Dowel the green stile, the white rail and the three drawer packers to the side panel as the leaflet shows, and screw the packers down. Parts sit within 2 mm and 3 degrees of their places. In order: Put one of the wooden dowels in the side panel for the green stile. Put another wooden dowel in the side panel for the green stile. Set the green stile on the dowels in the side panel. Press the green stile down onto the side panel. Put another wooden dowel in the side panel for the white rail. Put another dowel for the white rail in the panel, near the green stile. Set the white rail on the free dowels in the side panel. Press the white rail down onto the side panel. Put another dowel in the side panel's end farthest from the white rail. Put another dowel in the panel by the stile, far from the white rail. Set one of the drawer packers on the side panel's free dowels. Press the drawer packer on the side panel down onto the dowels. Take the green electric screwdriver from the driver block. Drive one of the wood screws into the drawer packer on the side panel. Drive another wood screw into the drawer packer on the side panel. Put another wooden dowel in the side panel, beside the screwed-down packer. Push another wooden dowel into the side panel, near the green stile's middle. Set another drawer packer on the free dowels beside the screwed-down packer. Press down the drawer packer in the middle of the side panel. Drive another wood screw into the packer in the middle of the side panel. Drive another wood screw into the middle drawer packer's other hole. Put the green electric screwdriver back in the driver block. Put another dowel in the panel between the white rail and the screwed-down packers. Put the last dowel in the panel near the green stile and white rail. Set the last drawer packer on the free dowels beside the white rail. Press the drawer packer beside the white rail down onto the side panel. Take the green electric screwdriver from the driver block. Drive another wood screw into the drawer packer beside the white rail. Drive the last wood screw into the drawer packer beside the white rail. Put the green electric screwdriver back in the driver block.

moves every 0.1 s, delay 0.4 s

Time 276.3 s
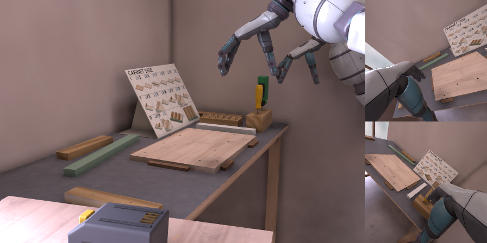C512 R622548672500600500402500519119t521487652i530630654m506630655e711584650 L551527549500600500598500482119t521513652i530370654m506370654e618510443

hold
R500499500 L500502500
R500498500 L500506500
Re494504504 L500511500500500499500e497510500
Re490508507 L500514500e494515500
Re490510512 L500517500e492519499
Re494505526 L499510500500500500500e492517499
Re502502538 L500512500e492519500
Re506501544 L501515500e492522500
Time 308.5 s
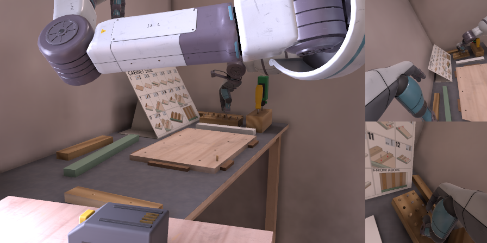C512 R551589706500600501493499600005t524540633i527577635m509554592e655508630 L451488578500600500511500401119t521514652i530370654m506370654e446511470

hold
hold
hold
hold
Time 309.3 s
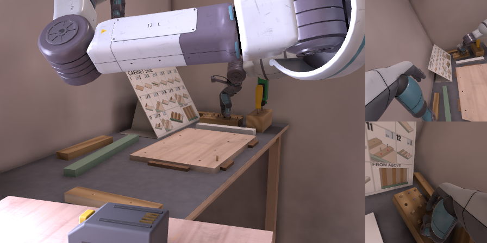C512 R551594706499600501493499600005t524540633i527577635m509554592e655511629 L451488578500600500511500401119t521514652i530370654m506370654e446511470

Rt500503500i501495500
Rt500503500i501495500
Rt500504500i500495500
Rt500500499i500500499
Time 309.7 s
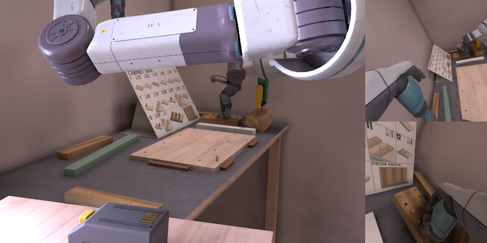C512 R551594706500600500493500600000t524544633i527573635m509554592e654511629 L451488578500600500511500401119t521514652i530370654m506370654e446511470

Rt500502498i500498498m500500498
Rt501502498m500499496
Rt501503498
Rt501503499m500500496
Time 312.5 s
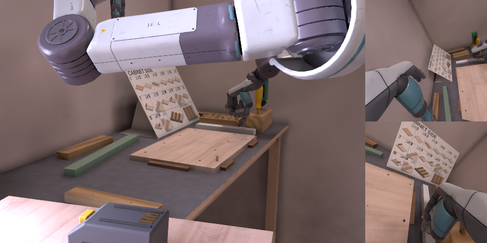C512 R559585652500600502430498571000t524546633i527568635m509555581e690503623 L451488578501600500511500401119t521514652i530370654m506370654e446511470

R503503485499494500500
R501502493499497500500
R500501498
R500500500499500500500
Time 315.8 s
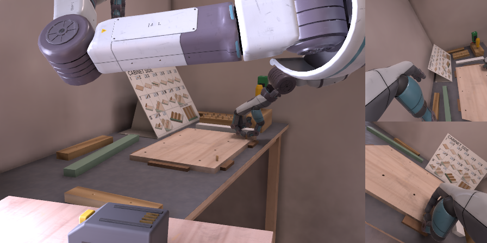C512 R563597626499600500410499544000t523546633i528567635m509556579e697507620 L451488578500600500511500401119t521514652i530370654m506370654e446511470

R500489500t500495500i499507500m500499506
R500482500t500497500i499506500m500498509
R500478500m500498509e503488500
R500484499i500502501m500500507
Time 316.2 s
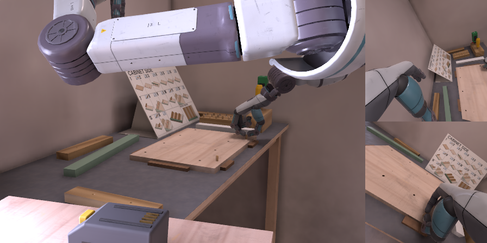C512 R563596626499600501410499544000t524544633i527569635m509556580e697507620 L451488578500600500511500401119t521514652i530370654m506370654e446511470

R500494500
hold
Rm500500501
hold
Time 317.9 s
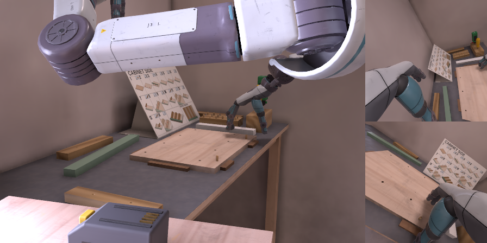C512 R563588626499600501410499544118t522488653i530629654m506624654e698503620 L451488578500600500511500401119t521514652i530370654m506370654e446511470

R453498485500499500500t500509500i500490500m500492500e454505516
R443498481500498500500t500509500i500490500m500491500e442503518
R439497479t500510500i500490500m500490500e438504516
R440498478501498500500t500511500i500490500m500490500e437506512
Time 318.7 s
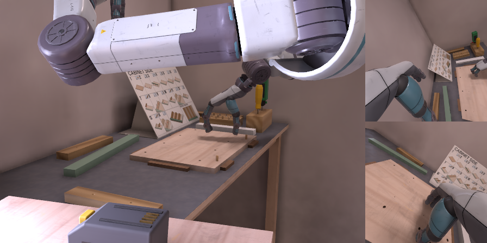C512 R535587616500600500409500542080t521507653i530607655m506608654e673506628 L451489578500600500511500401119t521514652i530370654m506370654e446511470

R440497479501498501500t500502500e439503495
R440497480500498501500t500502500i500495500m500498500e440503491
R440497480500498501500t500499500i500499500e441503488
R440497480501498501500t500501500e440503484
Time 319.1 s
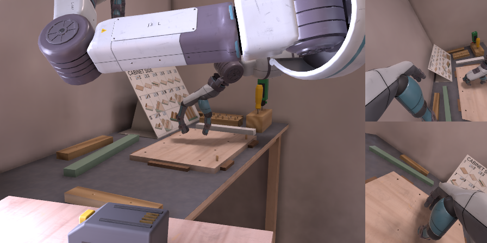C512 R510586608500600500408500539058t521519653i530597655m506597654e647507630 L451488578500600500511500401119t521514652i530370654m506370654e446511470

R440498479e442503482
R440497479501498501500t500501500e444503479
R440497479e445503475
R440496480500498501500e446502472
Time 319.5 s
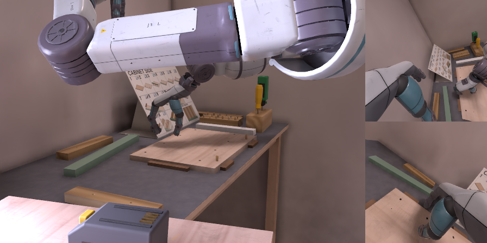C512 R485584599500600500407500536055t521520653i530594655m506595654e621508626 L451488578500600500511500401119t521514652i530370654m506370654e446511470

R440497480e446502469
R446501482501498501500e452504469
R458506486e464507473
R473511492e478509481
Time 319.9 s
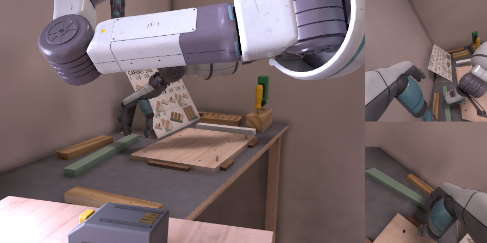C512 R460583590500600500406500534054t521521653i530595655m506595654e597509617 L451488578500600500511500401119t521514652i530370654m506370654e446511470

R488515497e490510490
R497513501e498508497
R500507502e501504500
Re502501500
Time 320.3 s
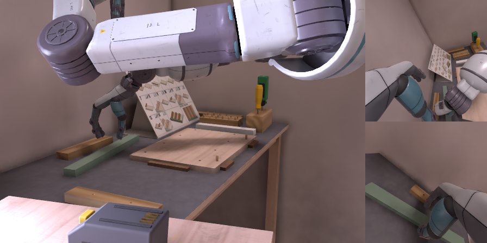C512 R439584583501600500405501532054t521521653i530595655m506595654e577510604 L451488578500600500511500401119t521514652i530370654m506370654e446511470

hold
hold
R501508500
R501515501
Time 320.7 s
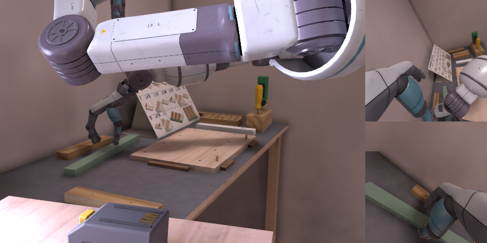C512 R438589583500600501405499532054t521521653i530595655m506595654e573514601 L451488578500600500511500401119t521514652i530370654m506370654e446511471

R501519501
R500518501
R500515500
R500512500
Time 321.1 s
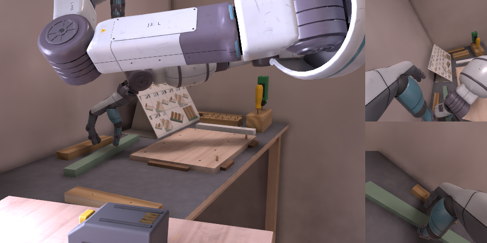C512 R438590583500600501405499532054t521521653i530595655m506595654e574514601 L451488578500600500511500401119t521514652i530370654m506370654e446511470

hold
R500502500
hold
hold
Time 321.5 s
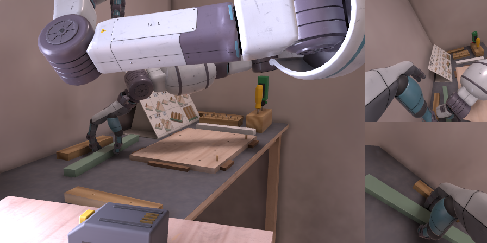C512 R438597583500600501405499532054t521521653i530595655m506595654e574519600 L451488578500600500511500401119t521514652i530370654m506370654e446511470

Rt500502500i500497500m500498500
Rt500505500i500494500m500495500
Ri500494500
Rt500505500i500494500m500495500
Rt500504500i500494500m500495500
Rt500504500i500494500m500495500
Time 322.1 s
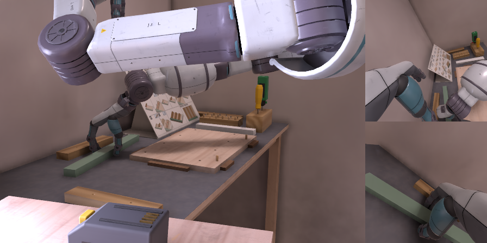C512 R438598583500600501405499532052t521521653i529594655m506594654e574520600 L451488578500600500511500401119t521514652i530370654m506370654e446511470

Rt500504500i500497500m500495500
Rt500499500i500499500m500495500
Rt500507498i500493498m500499499
Rt502521495i500485496m500495498
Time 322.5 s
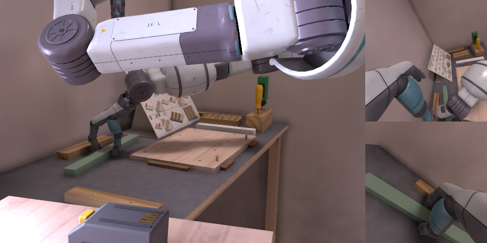C512 R438598583499600501405499532039t521527653i529586655m506587654e574520600 L451488578500600500511500401119t521514652i530370654m506370654e446511470

Rt503533490i500478493m500491496
Rt503535489i500477492m500490496
Rt503535489i500476492m501489496
hold
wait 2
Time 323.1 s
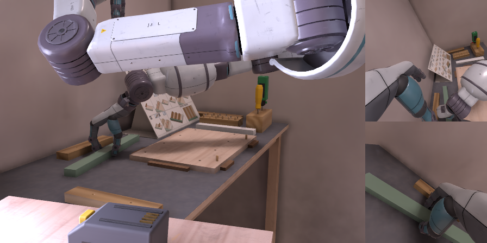C512 R438598583499600501405499532034t521529653i530583655m505584654e574520600 L451488578500600500511500401119t521514652i530370654m506370654e446511470

R500496500e500495502
R500492500e501492503
R500485500e501490503
R501479500e502488504
R504472499e505485507
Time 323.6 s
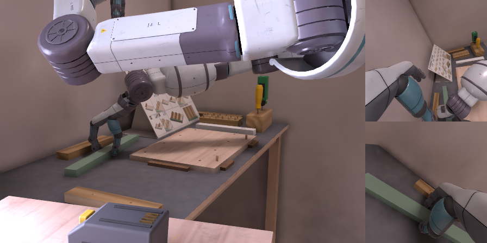C512 R438598583500600501405499532034t522529653i531583655m506584654e574520600 L451488578500600500511500401119t521514652i530370654m506370654e446511470

R511470497e510484512
R531477492500501500500e524486521
R552489487t505535489e539491529
R565496484499502499500e547495531
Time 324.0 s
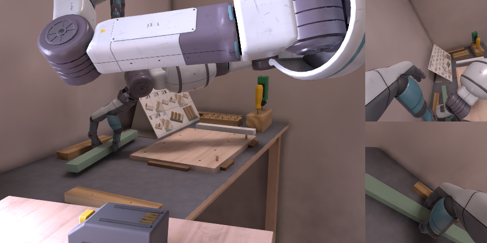C512 R438593583499600501405499532034t521529653i531583655m506584654e574516601 L451488578501600500511500401119t521514652i530370654m506370654e446511470

R567497484499503499500e545497527
R566497486e545497524
R566498488500502498500e546497522
R567498493499502498500e548499520
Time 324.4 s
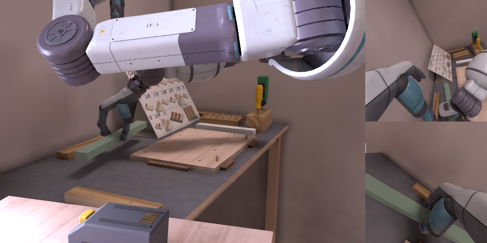C512 R449584580499600501406498533034t521529653i531583655m506584654e583511609 L451488578501600500511500401119t521514652i530370654m506370654e446511470

R567498498499503498500e551497519
R567497505e555496517
R567497510500502499500e559495515
R566498515499502499500e563494512
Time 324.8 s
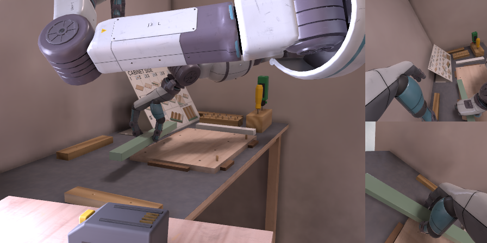C512 R477583574498600501407498536034t522529653i531583655m506584654e603510620 L451488578501600500511500401119t521514652i530370654m506370654e446511470

R564498519499503498500e566492510
R563496523e568492505
R561498523500502499500e570492501
R554499521500502499500e563493498
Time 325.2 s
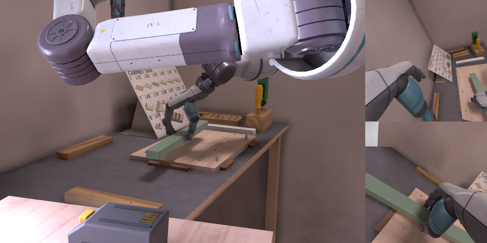C512 R504582575498600501408498539034t522529653i531583655m506584654e626509627 L451488578501600500511500401119t521514652i530370654m506370654e446511470

R544500518500502499500e553494496
R531507512e536500495
R519513508e522503496
R509515504e510505498
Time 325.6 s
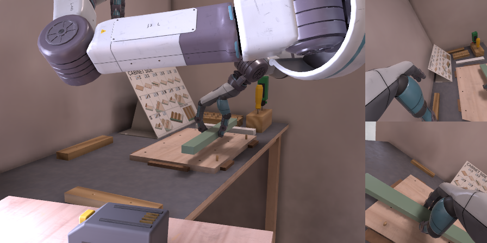C512 R530581584499600501409498542034t522529653i531583655m506584654e655507630 L451488578501600500511500401119t521514652i530370654m506370654e446511470

R503511502e502505499
R499504500e499502500
R500502499t506535489e499501500
hold
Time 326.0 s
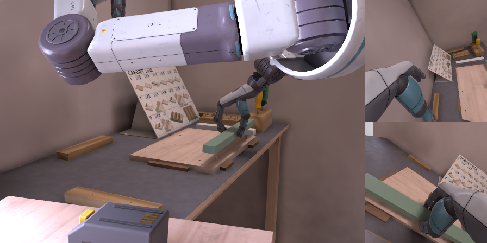C512 R545584590499600501410499544034t522529653i531583655m506584654e672507628 L452488578500600500511500401119t521514652i530370654m506370654e446511470

hold
R500501500500502500500
R500502501500503500500
R500503501
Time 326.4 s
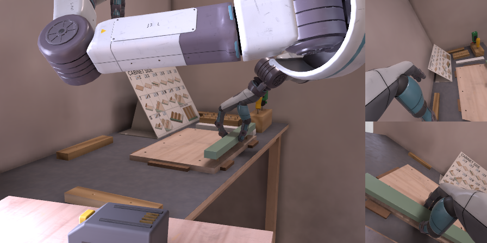C512 R545587590499600501410499544034t522529653i531583655m506584654e672508627 L451488578500600500511500401119t521514652i530370654m506370654e446511470

R500503501
R500503500
R500503499
R500503499
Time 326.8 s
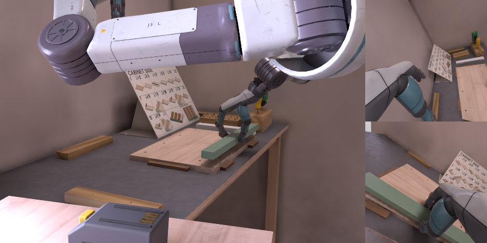C512 R545588590500600501411499546034t523529653i531583655m506584654e672509627 L451488578500600500511500401119t521514652i530370654m506370654e446511470

R501503500
R501503500
hold
hold
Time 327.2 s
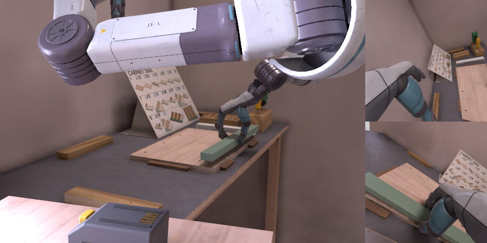C512 R545589590499600501411499546034t523529653i531583655m506584654e672510627 L451488578500600500511500401119t521514652i530370654m506370654e446511470

R500500500
R500497500500499500500
R500494501500498500500
R500492501500498500500
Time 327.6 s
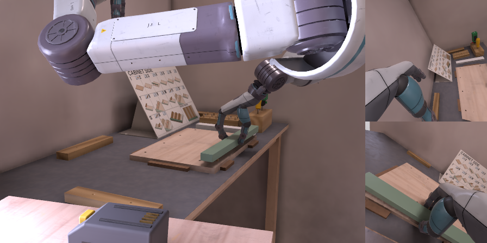C512 R545589590499600501411499546034t523529653i531583655m507584654e672510627 L451488578500600500511500401119t521514652i530370654m506370654e446511470

R500494500
hold
hold
R500499500
hold
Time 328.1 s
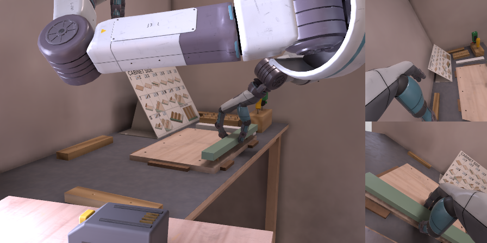C512 R545588591499600501410499544034t523529653i531583655m507584654e672509627 L451488578500600500511500401119t521514652i530370654m506370654e446511470

R500499500500499500500
R500501500
R500502500t503535489m500490497
R501503500
R500503500e498498501
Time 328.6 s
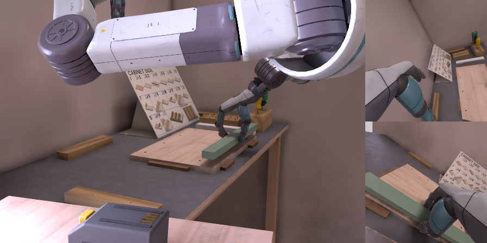C512 R545587590499600501410499544034t523529653i531583655m507584654e673509627 L451488578500600500511500401119t521514652i530370654m506370654e446511470

R500503500
R500503500
R500503500
hold
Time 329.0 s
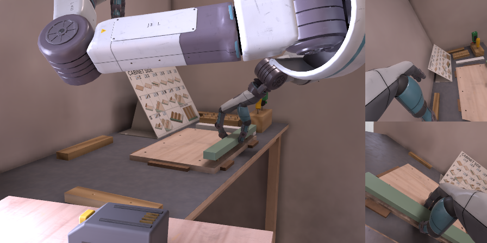C512 R545589591499600501410499543034t522529653i531583655m506584654e673509627 L451488578500600500511500401119t521514652i530370654m506370654e446511470

hold
hold
R500504500
R500508500500499499500
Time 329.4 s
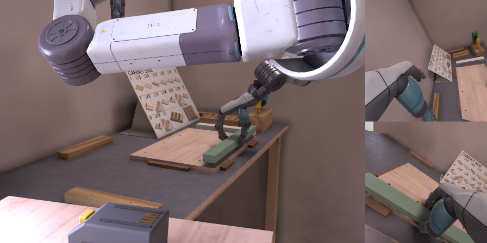C512 R545590591500600501410499543034t523529653i531583655m506584654e672509627 L451488578500600500511500401119t521514652i530370654m506370654e446511470

R500512500
R500514500
hold
hold
hold
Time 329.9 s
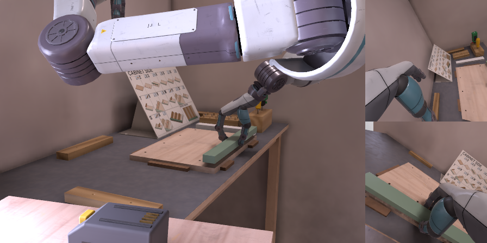C512 R545591591500600501410499543034t523529653i531583655m506584654e672510627 L452488578500600500511500401119t521514652i530370654m506370654e446511470

hold
R501509500t501527493i499482495m500493498
R501506500t500509498i500494498m500497499
R500504500t500499500i501500500m500501500
R500501500i500501500
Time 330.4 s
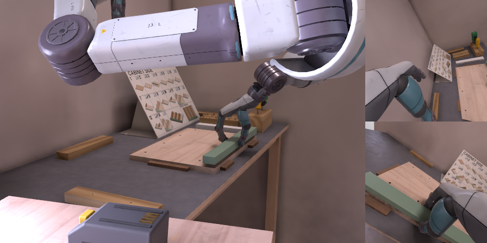C512 R545592591500600501410499543034t523529653i531583654m506583654e672511627 L452488578500600500511500401119t521514652i530370654m506370654e446511470

R501495500t501500500m500501500
R501487500t501500500i500501500m500501500
R500480500t500498500i500502500m500503500e502486501
R501476503t499494500i500507500m500507500e504483501
R503478517t499495500i499508500e513482499
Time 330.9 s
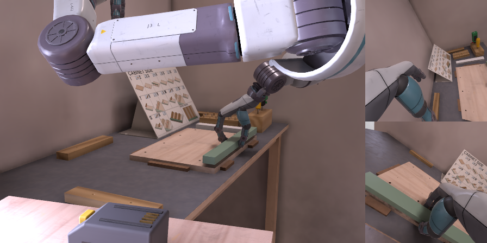C512 R545592591500600501410500543038t522527653i531584655m506585654e672511627 L451489578501600500511500401119t521514652i530370654m506370654e446511470

R507484532499501500500t499498500i499505500e522484497
R509490545e527486495
R512497549m500501500e527491494
R512499550500500501500e525493493
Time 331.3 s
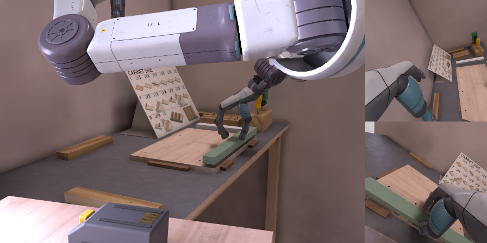C512 R545584591500600501410499543044t523525653i531588655m506589654e673506628 L451488578500600500511500401119t521514652i530370654m506370654e446511470

R511501549e521493494
R510505547
R509511543
R506517527
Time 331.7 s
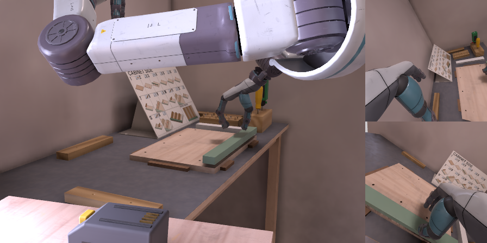C512 R549580607500600501410500543050t522522653i530593655m506593654e682501626 L451488578500600500511500401119t521514652i530370654m506370654e446511470

R503521511
R501522501
R500521499
R501526499e496510500
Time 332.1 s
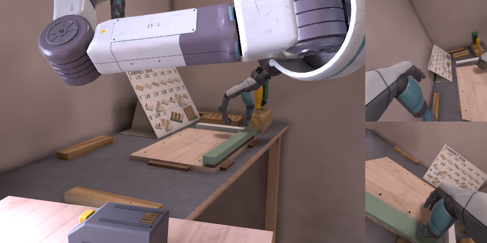C512 R553582627500600501410499543051t522522653i530593655m506593654e689499624 L451488578500600500511500401119t521514652i530370654m506370654e446511470

R501528500
R501528501t502501501
R502527501501501502500
hold
